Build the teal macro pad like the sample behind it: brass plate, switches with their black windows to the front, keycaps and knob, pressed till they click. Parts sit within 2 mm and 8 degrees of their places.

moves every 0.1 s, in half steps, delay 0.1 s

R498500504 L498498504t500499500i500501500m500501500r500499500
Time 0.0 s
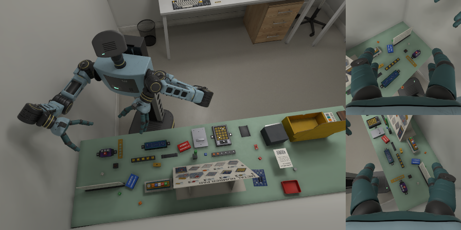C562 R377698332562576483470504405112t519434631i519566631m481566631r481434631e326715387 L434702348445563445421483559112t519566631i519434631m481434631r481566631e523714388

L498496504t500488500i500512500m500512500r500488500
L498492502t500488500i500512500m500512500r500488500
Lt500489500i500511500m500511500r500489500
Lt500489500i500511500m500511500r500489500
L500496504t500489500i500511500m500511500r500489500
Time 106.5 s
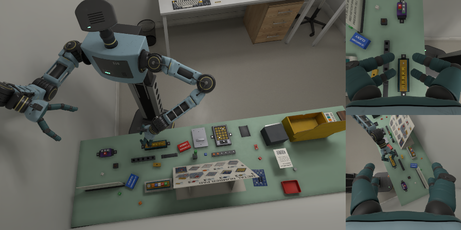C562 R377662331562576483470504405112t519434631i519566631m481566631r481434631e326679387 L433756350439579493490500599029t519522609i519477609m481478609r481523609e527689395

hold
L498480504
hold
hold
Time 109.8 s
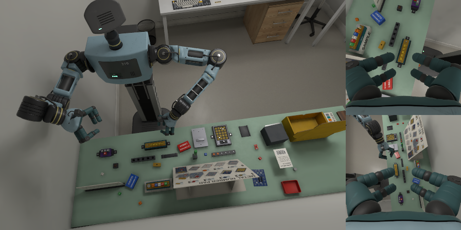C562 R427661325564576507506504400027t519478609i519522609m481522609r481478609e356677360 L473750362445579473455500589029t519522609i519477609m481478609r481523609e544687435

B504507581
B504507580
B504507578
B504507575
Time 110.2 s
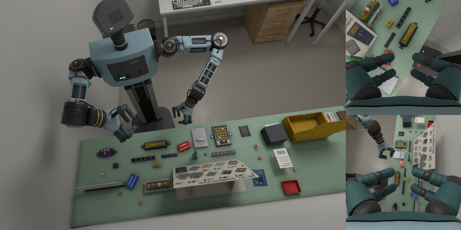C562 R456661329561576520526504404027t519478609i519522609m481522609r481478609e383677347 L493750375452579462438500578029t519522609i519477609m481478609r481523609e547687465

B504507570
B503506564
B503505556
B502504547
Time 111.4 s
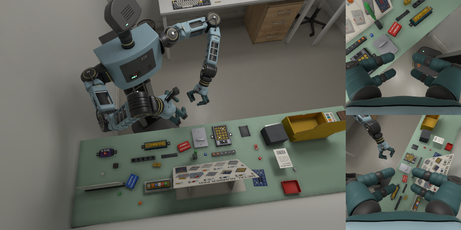C562 R492661343553576536552504415027t519478609i519522609m481522609r481478609e417677341 L515750398464579450418500558029t519522609i519477609m481478609r481523609e542687499

hold
R496504502 L498504500
R496516500e500516500 L496516500e502518498
R496532500e500532500 L496532500e500536498
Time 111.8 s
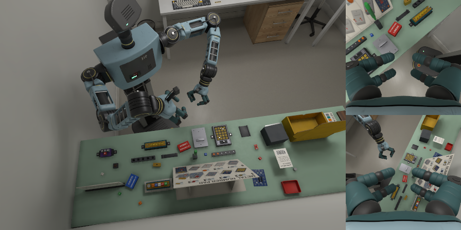C562 R492662343553576536552504415027t519478609i519522609m481522609r481478609e416678341 L515751398464579450418500558029t519522609i519477609m481478609r481523609e542687499

R496550500e500550500 L496548500e500550498
R496556502e498554500 L498554502e502552496
R496558502e498558500 L498558502e502554496
R496558502e500558500 L498558502e502558498
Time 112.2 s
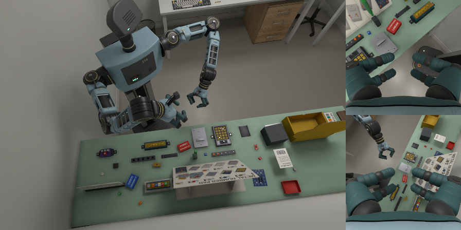C562 R492672343553576536552504415027t519478609i519522609m481522609r481478609e416687341 L515760398464579450418500558029t519522609i519477609m481478609r481523609e542695499

R496558500e502558500 L496558500e500562498
R496556500e500556500 L496556500e502560496
R496556500e500556500 L498556500e502558496
R496556502e500556500 L498556500e500558498
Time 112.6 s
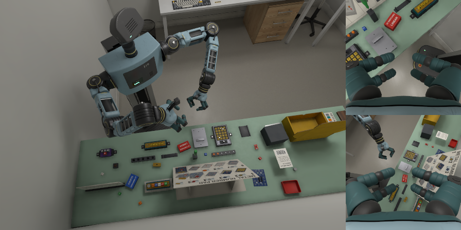C562 R492681343553576536552504415027t519478609i519522609m481522609r481478609e416696340 L515770398464579450418500558029t519522609i519477609m481478609r481523609e542705499

R496552502e502554500 L498552502e500556498
R496548502e502550502 L498548502e500552498
R496542502e502544502 L498542500e500548498
R496534502e504534502 L498532500e500544500
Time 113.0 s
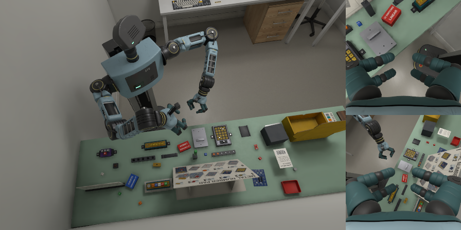C562 R492689343553576536552504415027t519478609i519522609m481522609r481478609e416705341 L515778398464579450418500558029t519522609i519477609m481478609r481523609e542713499

Le502530500
hold
hold
L496500502
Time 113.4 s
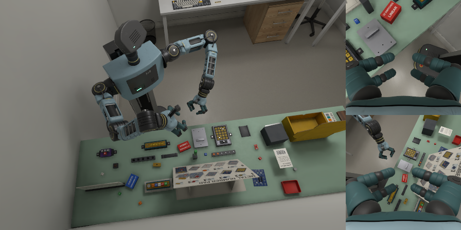C562 R492691344553576536552504415027t519478609i519522609m481522609r481478609e417707341 L515779398464579450418500558029t519522609i519477609m481478609r481523609e542717499

R496500500
hold
hold
R496502498500502500500
R494508490498506506500
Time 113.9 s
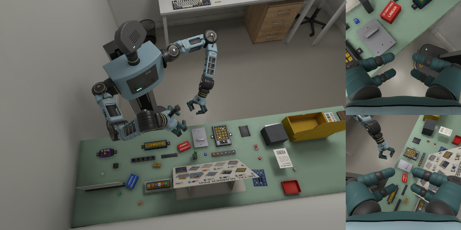C562 R492691343553576536552504415027t519478609i519522609m481522609r481478609e417707341 L515779398464579450418500558029t519522609i519477609m481478609r481523609e542717499

R489522474496514512500e480486489
R482538449491526522500e463480485
R469556421489538528500e445476478
R450572390489550536500e433466476
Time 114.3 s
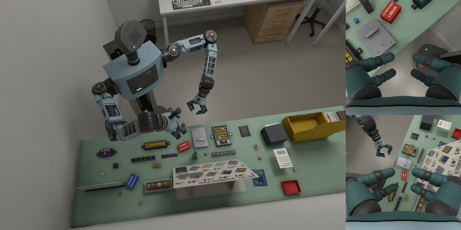C562 R490696336549583527541505409027t519478609i519522609m481522609r481478609e412705339 L515779398464579450418500558029t519522609i519477609m481478609r481523609e542717499

R425586361488562542500e417466477
R392598334490574544500e401466478
R353608316494584546500e393466482
R313612309498592544500e384472488
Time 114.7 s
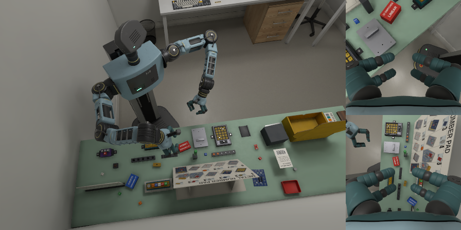C562 R476712311534594506503506400028t519478609i519522609m481522609r481478609e397700335 L515779398464579450418500558029t519522609i519477609m481478609r481523609e542717499

R279616314503596540500e378478495
R252616333505598536500e376486503
R239612360507594532500e384490510
R242606394509588526500e391500514
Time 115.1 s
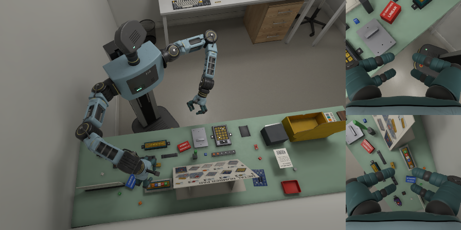C562 R444728285516599496456504410028t519478609i519522609m481522609r481478609e377697335 L515779398464579450418500558029t519522609i519477609m481478609r481523609e542717499

R263596427509576522500e407506517
R298584454509564518500e425506519
R345566476507548514500e445508516
R398544490506532508500e466506511
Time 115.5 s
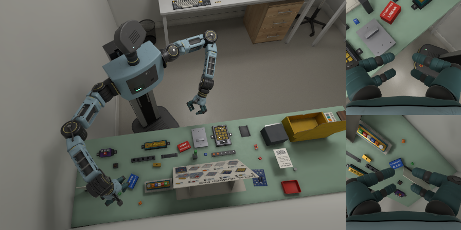C562 R403745271502600499421501439028t519478609i519522609m481522609r481478609e362698337 L515779398464579450418500558029t519522609i519477609m481478609r481523609e542717499

R446522498
hold
R494500502500502502500
hold
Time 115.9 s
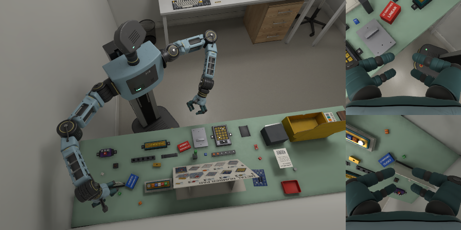C562 R397748271501600500416501445028t519478609i519522609m481522609r481478609e360698338 L515779398464579450418500558029t519522609i519477609m481478609r481523609e542717499

hold
hold
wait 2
R502498504
hold
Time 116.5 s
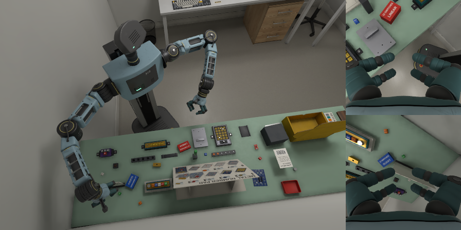C562 R397748271500600500416500445028t519478609i519522609m481522609r481478609e360698338 L515779398464579450418500558029t519522609i519477609m481478609r481523609e542717499

hold
hold
R500520502
R500544502
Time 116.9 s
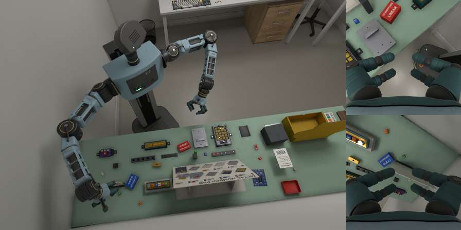C562 R397749271500600500416500445028t519478609i519522609m481522609r481478609e360698338 L515779398464579450418500558029t519522609i519477609m481478609r481523609e542717499

R500578502
R500604502
R500626502
R498630502
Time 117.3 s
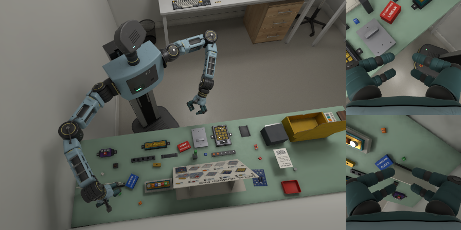C562 R397764271500600501416500445028t519478609i519522609m481522609r481478609e360703337 L515779398464579450418500558029t519522609i519477609m481478609r481523609e542717499

R498596504
R498552504
hold
hold
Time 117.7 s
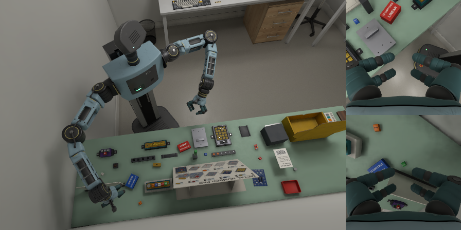C562 R397776271500600501416500445028t519478609i519522609m481522609r481478609e360707337 L515779398464579450418500558029t519522609i519477609m481478609r481523609e542717499

hold
hold
R496518502498514500500
R492536502498530500500
R488554504500550500500
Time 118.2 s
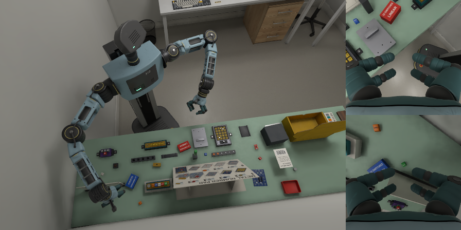C562 R397778271500600500414500448028t519478609i519522609m481522609r481478609e360708337 L515779398464579450418500558029t519522609i519477609m481478609r481523609e542717499

R484562503500566500500
R484566503500574500500e508518496
R484568505498578500500e508518494
R484570505498578500500
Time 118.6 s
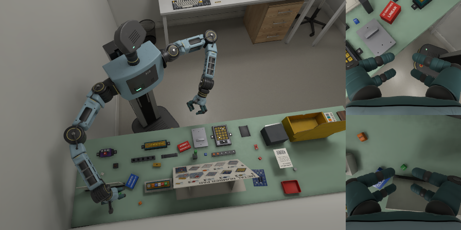C562 R394789271500600500401500487028t519478609i519522609m481522609r481478609e361711337 L515779398464579450418500558029t519522609i519477609m481478609r481523609e542717499

R484572503498574500500
R488568504500558500500
R492560504500538500500
R496538504500520500500
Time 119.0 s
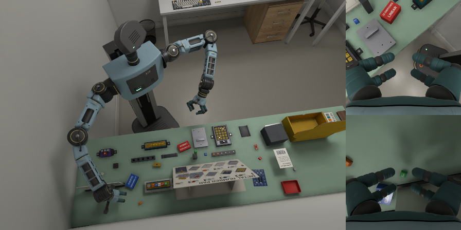C562 R392800271500600500402500520028t519478609i519522609m481522609r481478609e363716336 L515779398464579450418500558029t519522609i519477609m481478609r481523609e542717499

R498518502
hold
R500500502
hold
